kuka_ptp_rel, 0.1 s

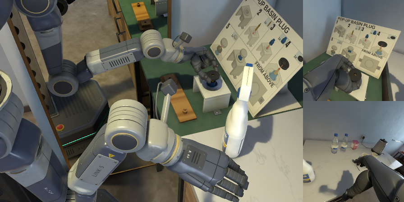R joints 2 21 1 128 -5 -100 30, 474 -214 270, 29 23 -93, 86 -49 14, 96, tips 15 -12 123, 21 106 124, 4 106 125, -13 107 122, -28 104 102. L joints 14 5 -9 100 -5 -48 66, 565 236 118, 57 -42 -70, -60 -80 0, 26, tips 16 -18 124, 15 -74 125, 6 -45 65, -10 -42 58, -22 -41 52. Torso joints 702. Base. Camera 350 -560 866, 1 68 -73, 100 -5 -4

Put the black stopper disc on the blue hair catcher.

L: PTP_REL {A1 -0.05, A2 -0.04, A3 -0.03, A4 0.01, A5 -0.10, A6 0.03, A7 0.11}
L: GRIP(10.5)
